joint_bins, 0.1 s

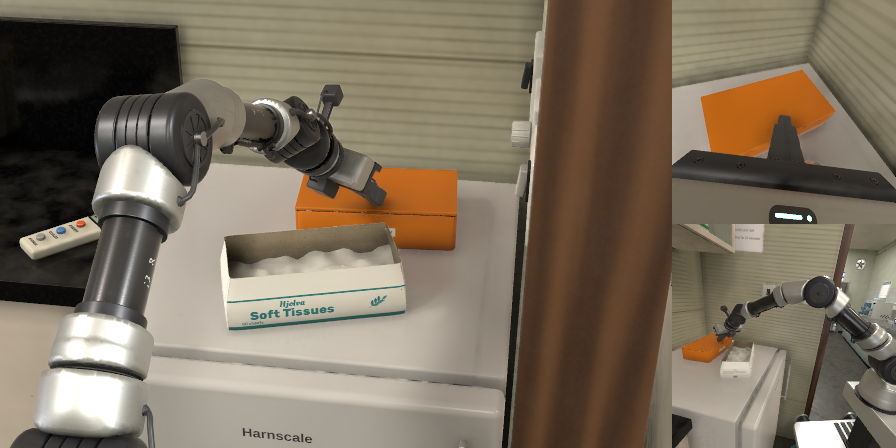R joints 16 49 -13 70 -26 20 -134, 724 -391 86, 51 -53 -68, -72 -69 0, 0. Torso joints 161. Camera -757 -135 893, 86 -11 -50, -14 -99 -1

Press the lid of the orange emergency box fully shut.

130 122 132 127 128 135 123 80 128
